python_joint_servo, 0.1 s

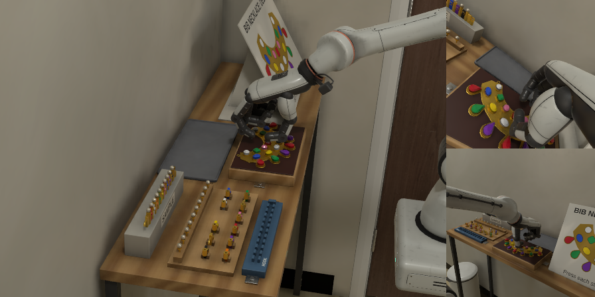R joints 5 -20 132 3 28 -21, 532 -2 892, 12 0 -99, 99 2 12, 8, tips 25 47 154, 26 90 156, 8 62 105, -14 57 94, -30 56 84. Torso joints 319. Base. Camera 338 1573 1685, 16 -87 -46, -98 -19 4
arm.servo_j([0.086, -0.348, 2.310, 0.056, 0.487, -0.368])
arm.gripper.move(0.008)
arm.move_thumb(0.025, 0.047, 0.154)
arm.move_index(0.026, 0.090, 0.156)
arm.move_middle(0.008, 0.062, 0.105)
arm.move_ring(-0.014, 0.057, 0.094)
arm.move_little(-0.030, 0.056, 0.084)
torso.move(0.319)
base.move(0.000, 0.000, 0.000)

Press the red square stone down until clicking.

arm.servo_j([0.081, -0.322, 2.244, -0.024, 0.604, -0.349])
arm.gripper.move(0.042)
arm.move_thumb(0.023, 0.014, 0.165)
arm.move_index(0.022, 0.106, 0.166)
